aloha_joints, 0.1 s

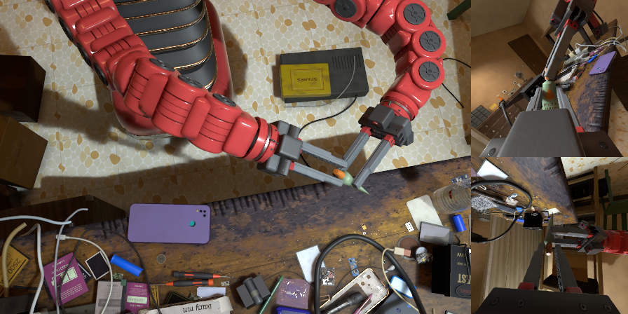R joints -37 16 8 18 45 -21 -28, 666 318 184, 39 82 -41, -89 45 5, 22. L joints 65 17 -10 8 77 -32 -130, 672 345 154, 67 -74 -1, -61 -56 -56, 29. Torso joints 611. Camera 782 123 888, -24 4 -97, 18 98 0
[1.136, 0.300, -0.174, 0.133, 1.342, -0.556, -2.275, 0.36, -0.653, 0.283, 0.133, 0.311, 0.791, -0.365, -0.495, 0.27, 0.611]

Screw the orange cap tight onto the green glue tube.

[1.136, 0.300, -0.173, 0.133, 1.342, -0.556, -2.276, 0.34, -0.730, 0.342, 0.170, 0.277, 0.681, -0.444, -0.432, 0.27, 0.611]
